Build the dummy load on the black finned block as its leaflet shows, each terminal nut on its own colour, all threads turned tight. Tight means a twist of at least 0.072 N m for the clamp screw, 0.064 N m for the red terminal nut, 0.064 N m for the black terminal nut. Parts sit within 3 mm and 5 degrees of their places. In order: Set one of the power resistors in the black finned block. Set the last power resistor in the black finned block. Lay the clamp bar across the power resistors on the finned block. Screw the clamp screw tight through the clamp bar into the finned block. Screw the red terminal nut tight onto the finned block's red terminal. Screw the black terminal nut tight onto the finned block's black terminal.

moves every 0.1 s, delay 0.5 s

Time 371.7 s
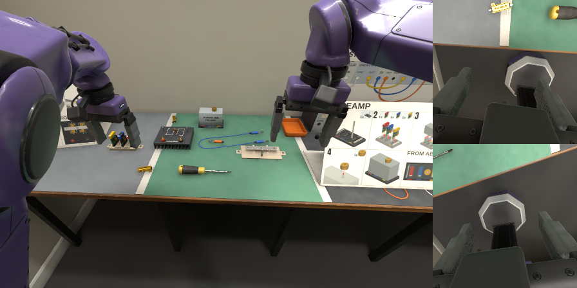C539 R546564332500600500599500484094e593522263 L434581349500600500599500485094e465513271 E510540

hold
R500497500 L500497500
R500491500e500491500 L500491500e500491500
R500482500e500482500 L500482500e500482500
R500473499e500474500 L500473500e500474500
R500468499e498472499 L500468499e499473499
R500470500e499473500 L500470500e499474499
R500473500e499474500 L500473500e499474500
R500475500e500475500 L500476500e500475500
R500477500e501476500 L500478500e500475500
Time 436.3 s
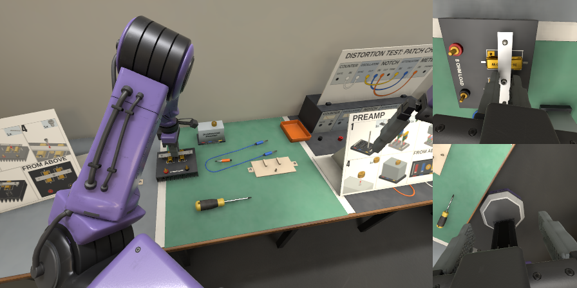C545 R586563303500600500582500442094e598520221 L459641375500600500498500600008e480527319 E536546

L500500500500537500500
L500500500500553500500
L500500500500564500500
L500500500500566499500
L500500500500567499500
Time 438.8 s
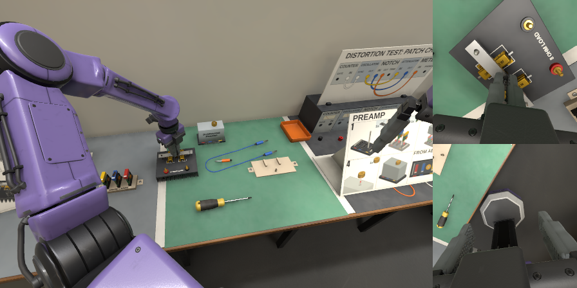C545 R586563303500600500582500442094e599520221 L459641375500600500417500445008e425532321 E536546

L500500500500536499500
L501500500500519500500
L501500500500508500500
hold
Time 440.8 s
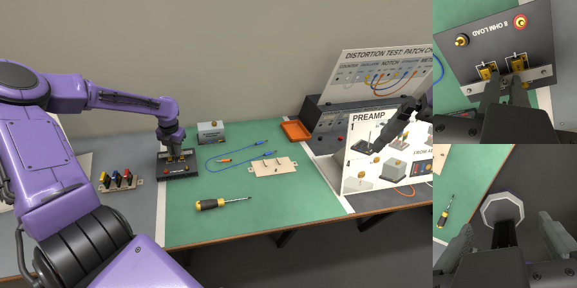C545 R586563303500600500582500442094e599520221 L459641375500600500400500508018e418538320 E536546

L500499500500433501500
L500499500500433501500
L500499500500433500500
L500500499500433500500
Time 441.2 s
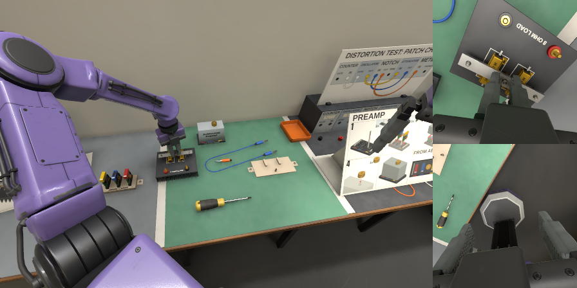C545 R586562303500600500582500442094e598520221 L459641375500600500427500432018e429530321 E536546

L500500499500433500500
L500500500500433500500
L500500500500433500500
L500500500500433500500
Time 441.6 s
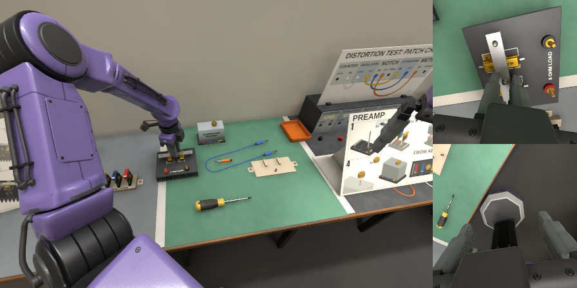C545 R586563303500600500582500442094e598520221 L459641375500600500501500400018e442524321 E536546

L500500500500433500500
L500500500500433500500
L500499500500433500500
L500499500500433500500
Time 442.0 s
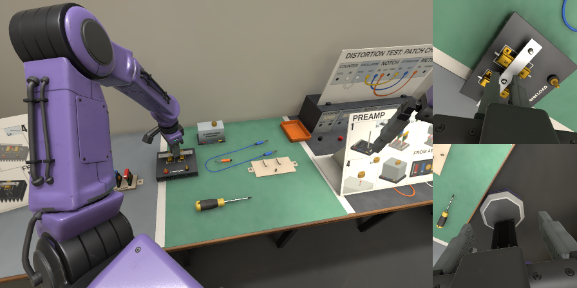C545 R586563303500600500582500442094e598520221 L459641375500600500575500434018e454522321 E536546

L500500500500433500500
L500500500500433500500
L500500500500433500500
L500500499500436500500
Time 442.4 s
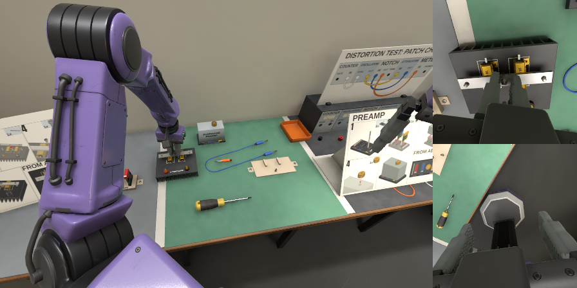C545 R586563303500600500582500442094e598520221 L459641375500600500599500512018e465523320 E536546

L500500500500448500500
L500500500500464500500
L500500500500481500500
hold
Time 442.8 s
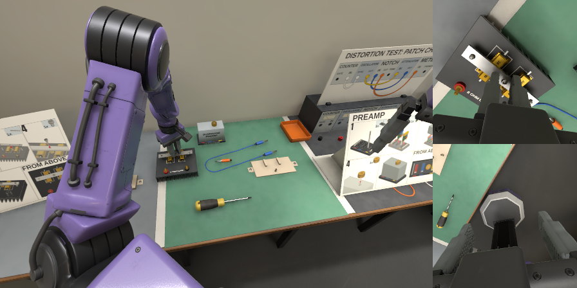C545 R586563303500600500582500442094e598520221 L459641375500600500549500587018e475525320 E536546

hold
hold
L500499500500500500482
hold
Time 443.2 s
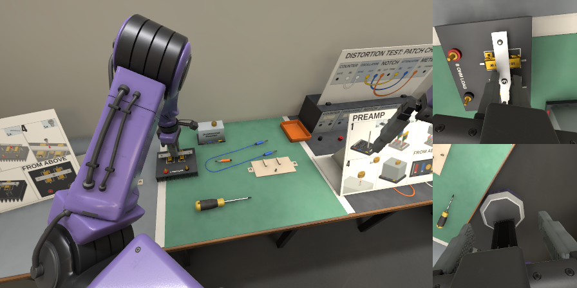C545 R586563303500600500582500442094e598520221 L459641375500600500502500600018e480527319 E536546

hold
hold
L500499500501502500500
L500499500501508500500
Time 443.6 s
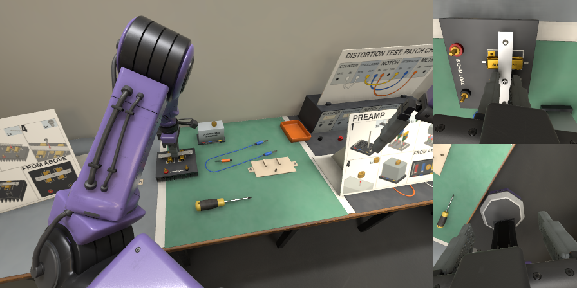C545 R586563303500600500582500442094e598520221 L459641375500600500498500600008e480527319 E536546

L500499500500519500500
L500499500500537500500
L500499500500553500500
L500499500500563500500
L500499500500566499500
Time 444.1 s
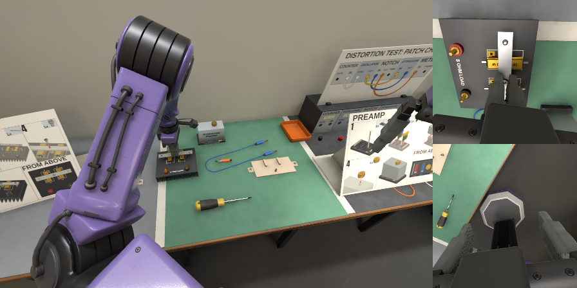C545 R586563303500600500582500442094e598520221 L459641375500600500503500600008e480527319 E536546

L500500500500567499500
L500500500500567499500
L500500500500567499500
L500499500500567499500
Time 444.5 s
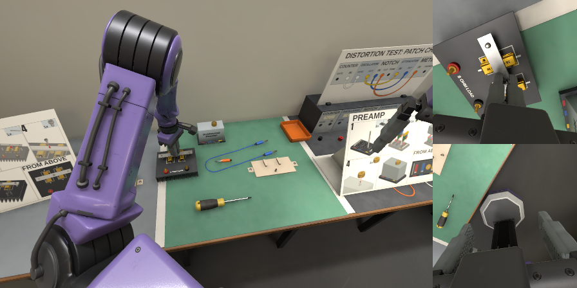C545 R586563303500600500582500442094e598520221 L459641375499600500563500578008e474525320 E536546

L500500500500567500500
L500500500500567500500
L500500500500567500500
L500499500500567499500
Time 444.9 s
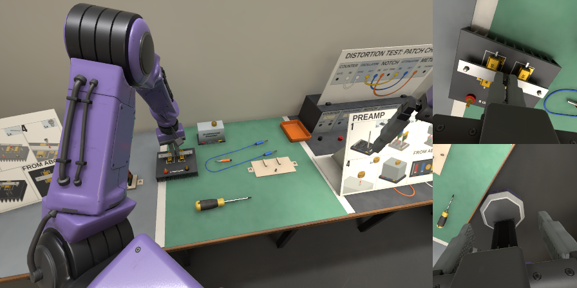C545 R586563303500600500582500442094e598520221 L459641375500600500600500506008e463523320 E536546

L500500500499567499500
L501500500500567499500
L501500500500567500500
L501500500500567500500
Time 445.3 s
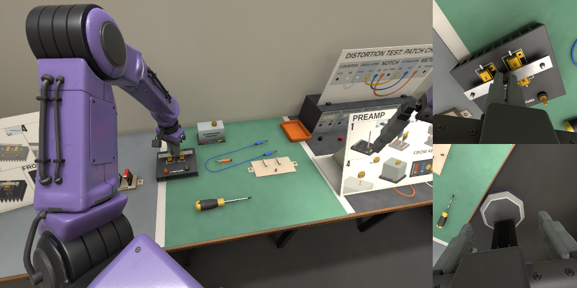C545 R586563303500600500582500442094e598520221 L459641375499600500578500438008e452523321 E536546

L501500500500567500500
L501500500500567499500
L501500499500567499500
L500500499500567499500
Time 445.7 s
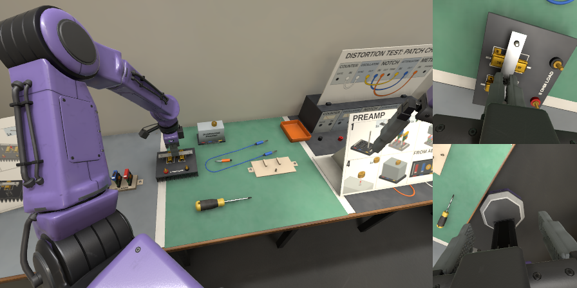C545 R586563303500600500582500442094e599520221 L459641375500600500506500400008e440525321 E536546

L501500499500567500500
L501500499499567500500
L501500499499567500500
L501500500499565499500
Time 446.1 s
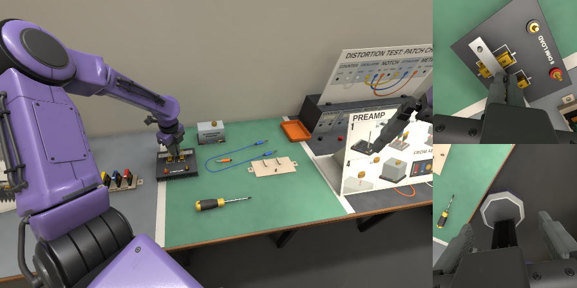C545 R586563303500600500582500442094e599520221 L459641375500600500423500436007e428530321 E536546

L501500500500552499500e477524498
L501500500500536499500
L501500500500519499500
hold
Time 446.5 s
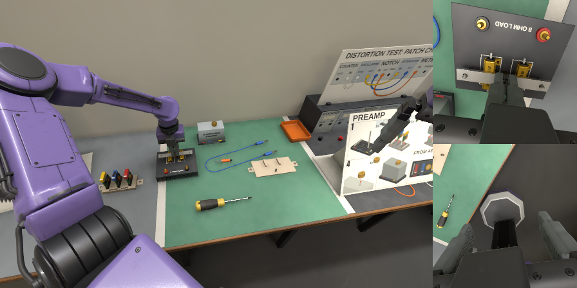C545 R586563303500600500582500442094e599520221 L459641375499600500401499514007e417538320 E536546

hold
hold
L500500500500500500511
hold
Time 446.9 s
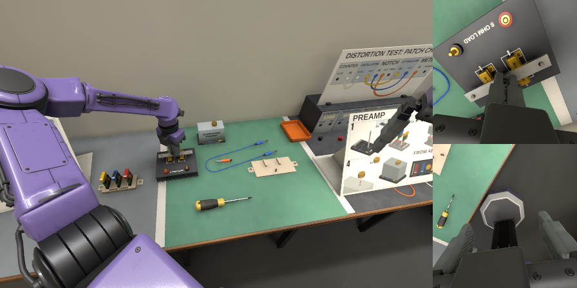C545 R586562303500600500582500442094e599520221 L459641375500600500416500554007e411545320 E536546

hold
L500500499500499500500
L500500499500498500500
L500500500500491500500
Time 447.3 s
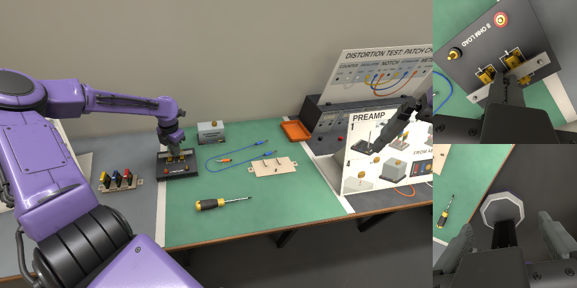C545 R586563303500600500582500442094e599520221 L459641375500600500416500555012e411545320 E536546

L500500500500481500500
L500499500500463500500
L500500499500447500500e519479501
L500499500500437500500
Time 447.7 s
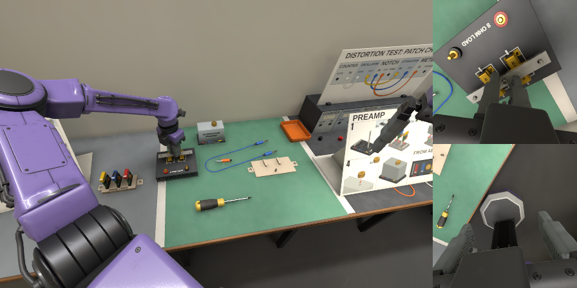C545 R586563303500600500582500442094e598520221 L459641375500600500416500554018e411545320 E536546

L500500500500434500500
L500499500500433500500
L500500500500433500500e532478500
L500499500500433500500
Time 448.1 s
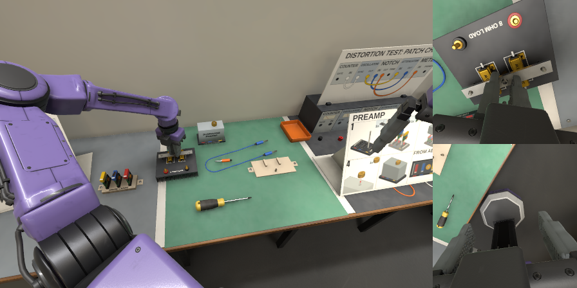C545 R586563303500600500582500442094e598520221 L459641375500600500402500518018e415540320 E536546

L500500500500433500500
L500500500500433500500
L500500500500433500500
L500499500500433500500
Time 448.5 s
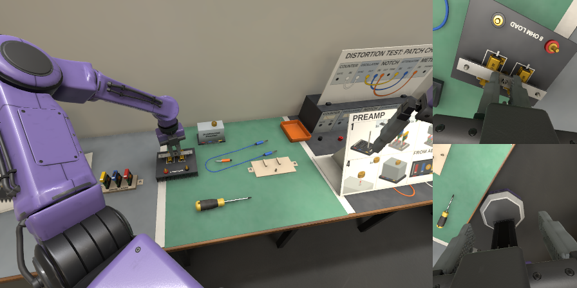C545 R586563303500600500582500442094e598520221 L459641375500600500420500440018e426531321 E536546

L500499500499433500500
L500500499499433500500
L500500500500433500500
L499500500500433500500
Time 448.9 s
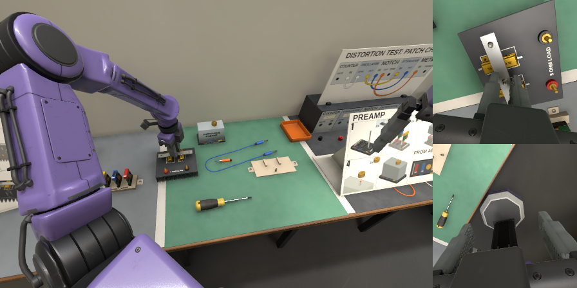C545 R586562303500600500582500442094e598520221 L459641375500600500491500400018e438525321 E536546

L500499500500433500500
L500500500500433500500
L500500500500433500500
L500500500500433500500
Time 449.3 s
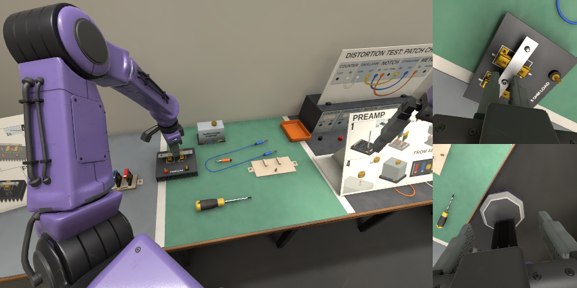C545 R586562303500600500582500442094e598520221 L459641375500600500575500434018e451523321 E536546

L500500500500433500500
L500500499500433500500
L500500500500433500500
L500500500500433500500
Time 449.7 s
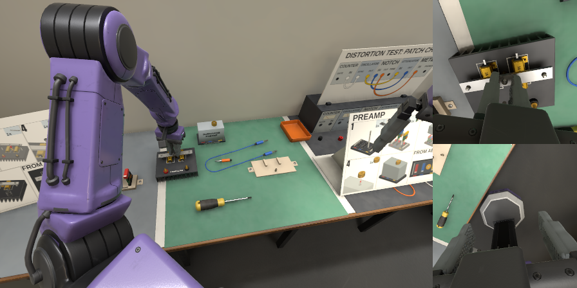C545 R586562303500600500582500442094e598520221 L459641375500600500600500501018e462522320 E536546

L500500500500436500500
L500499500500448500500
L500499499500464500500
L500500500500481500500
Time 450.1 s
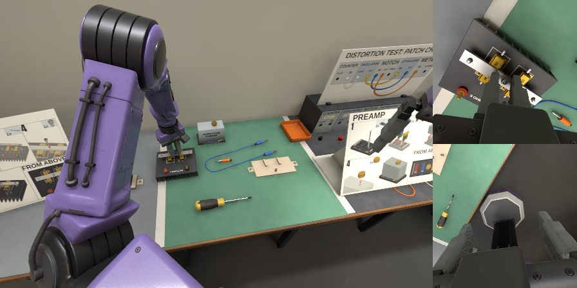C545 R586562303500600500582500442094e598520221 L459641375500600500566500575018e473524319 E536546

hold
hold
hold
hold
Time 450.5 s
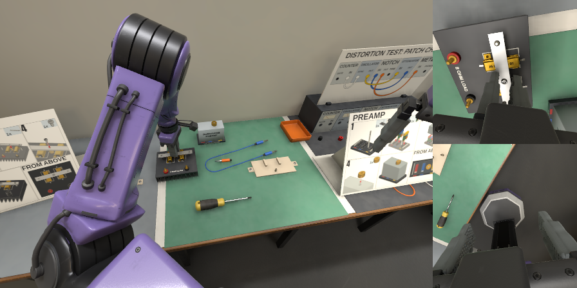C545 R586562303500600500582500442094e598520221 L459641375500600500505500600018e480527319 E536546

L500499499500500500482
hold
hold
L500500500
L500500500500505500500
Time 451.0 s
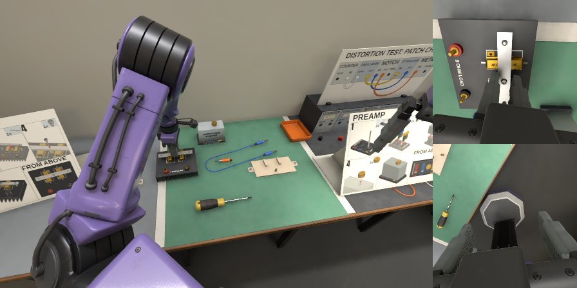C545 R586562303500600500582500442094e598520221 L459641375500600500498500600018e481527319 E536546

L500500500500512500500
L500500500500527500500
L500500500500545500500
L500500500500559499500
L500500500500566499500
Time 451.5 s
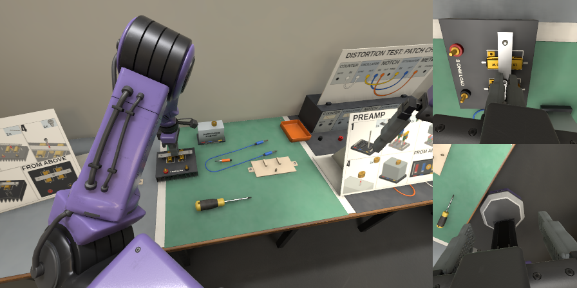C545 R586562303500600500582500442094e598520221 L459641375500600500498500600007e480527319 E536546

L500500500500567499500
L500500500500567500500
L500500500500567500500
L500500500499567500500
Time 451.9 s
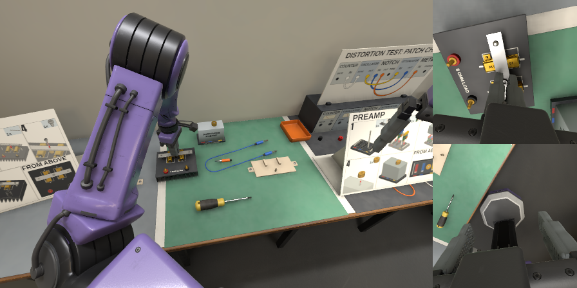C545 R586562303500600500582500442094e598520221 L459641375499600500545500589007e475525319 E536546

L500500499499567500500
L500500499499567499500
L500500499500567499500
L500500499500567499500
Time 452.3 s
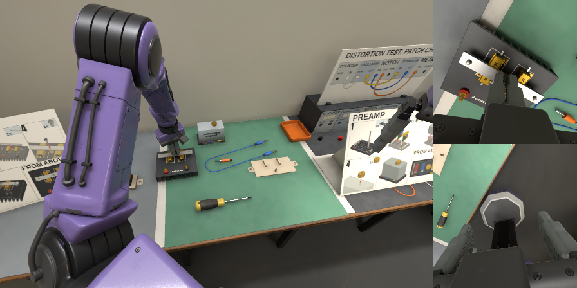C545 R586562303500600500582500442094e598520221 L459641375500600500593500536007e465523320 E536546

L501500499500567500500
L501500499499567500500
L501500499499567500500
L500500499499567499500
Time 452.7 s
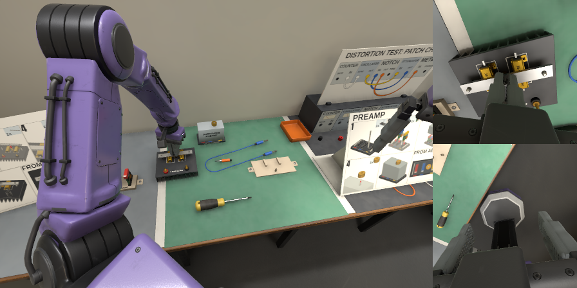C545 R586562303500600500582500442094e598520221 L459641375500600500590500455007e454522320 E536546

L500500499500567499500
L500500499500567499500
L500500499500567500500
L501500499500567500500
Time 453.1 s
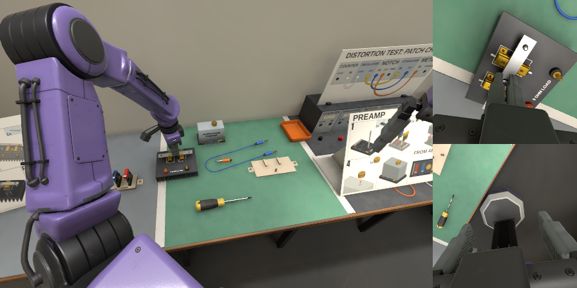C545 R586562303500600500582500442094e598520221 L459641375499600500527500404007e442524321 E536546

L501500499499567500500
L501500499499568500500
L500500500499568499500
L500500500500567499500
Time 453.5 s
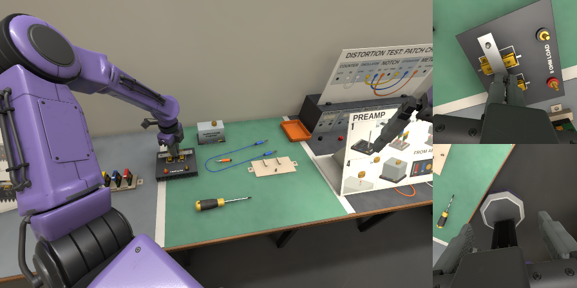C545 R586562303500600500582500442094e598520221 L459641375500600500447500415007e429529320 E536546

L500500500500559499500e474526498
L501500500501545500500
L501500500500528500500
hold
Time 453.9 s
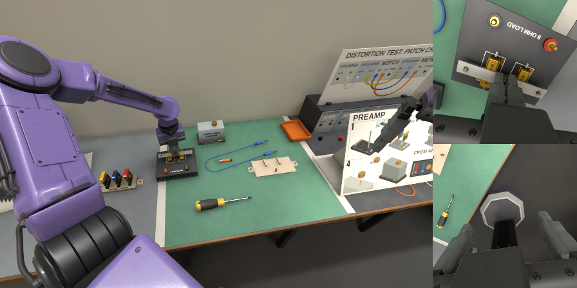C545 R586562303500600500582500442094e598520221 L459641374499600500401499483007e418537320 E536546

hold
hold
hold
L501500500500500499523
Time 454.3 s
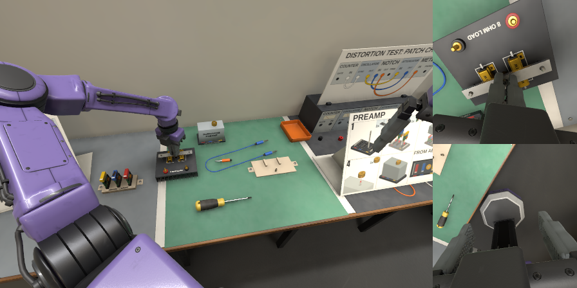C545 R586562303500600500582500442094e599520221 L459641375500600500412499548008e412544320 E536546

hold
hold
L500500500500500500500
L500494500500499500500
L500484500500497500500
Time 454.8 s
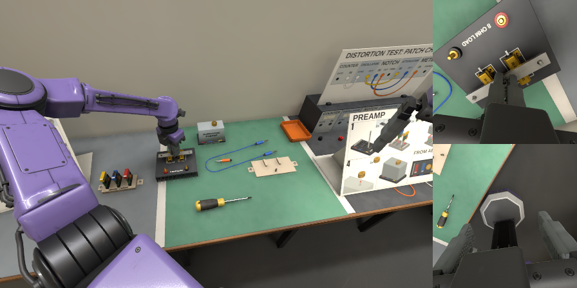C545 R586562303500600500582500442094e598520221 L459641375500600500416500554013e411545320 E536546

L499473500500487500500e510474491
L499467500500473500500e522460488
L499462502500459501500e534450486
L499458503500451501500e541450483
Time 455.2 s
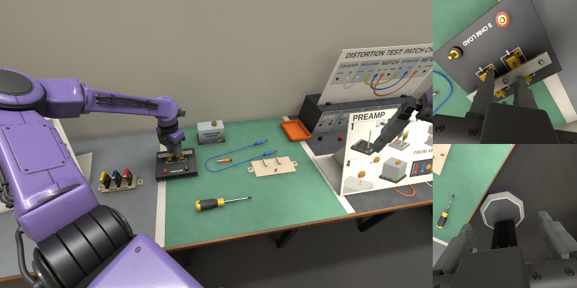C545 R586562303500600500582500442094e598520221 L459641375500600500416500554031e411545320 E536546

L498457505500448500500e542455481
L497460505500447500500e545461481
L497462505499447500500e546467482
L497462505499447500500e550472483
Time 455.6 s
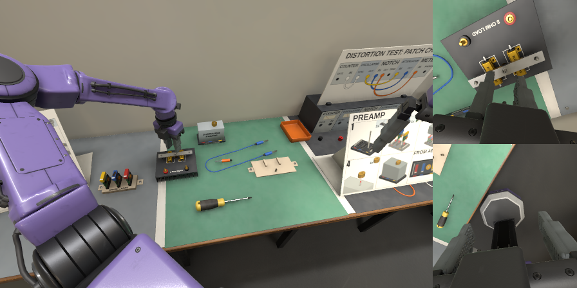C545 R586562303500600500582500442094e598520221 L459629375500600500402500521031e417533316 E536546

L498460507500447500500e544478483
L498460507500447500500e537484485
L497460506500447500500e538488487
L496460506500447500500e540491488
